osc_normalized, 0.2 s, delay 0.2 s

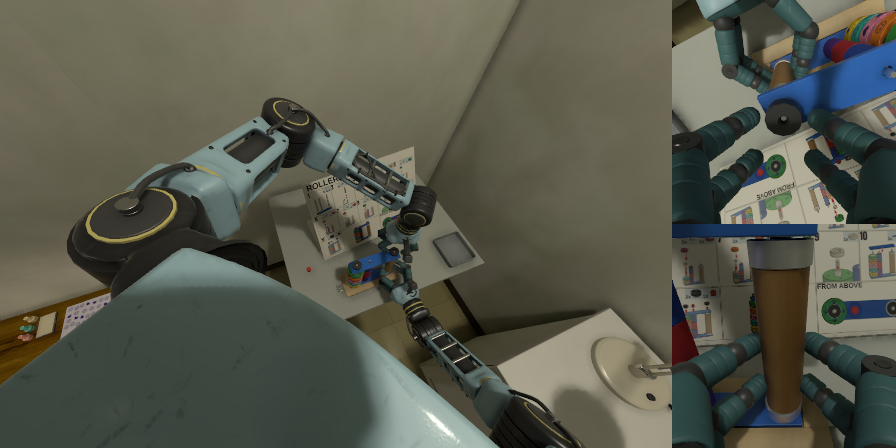R 435 85 71, 50 85 -14, 86 -50 0, 25, tips 18 -22 130, 19 20 130, -19 19 129, -19 -19 130. L 451 100 181, 7 5 -100, -59 81 0, 34, tips 18 25 131, 19 -25 131, -19 -24 131, -19 25 131. Base. Head 39 58. Camera 107 44 786, 41 34 -85, 63 -77 0

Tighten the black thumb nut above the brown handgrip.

[0.000, 0.000, 0.000, 0.000, 0.000, 0.000, 0.83, 0.000, 0.000, 0.000, 0.000, 0.000, 0.000, 0.000, 0.000, 0.000, 0.000, 0.000, 0.000, -0.048, -0.002, 0.004, -0.004, 0.004, 0.687, 0.40, 0.000, 0.000, 0.000, 0.000, 0.000, 0.000, 0.000, 0.000, 0.000, 0.000, 0.000, 0.000, 0.000, 0.000, 0.000, 0.000, 0.000]
